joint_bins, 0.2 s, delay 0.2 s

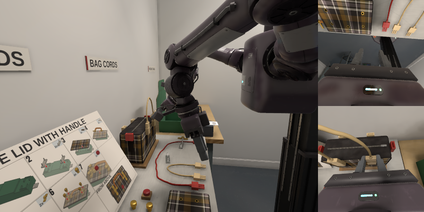R joints 116 25 -127 120 -56 -41 -3, 540 -94 182, 75 1 -66, 3 -100 1, 31. L joints 123 57 -127 125 -83 27 -31, 313 259 172, -34 0 -94, -1 -100 0, 46. Torso joints 753. Base. Camera 343 735 410, 20 -96 -21, -98 -20 -3

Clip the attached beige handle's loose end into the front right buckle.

125 127 126 125 132 126 125 0 128 127 128 127 128 128 127 106 128 128 128 128
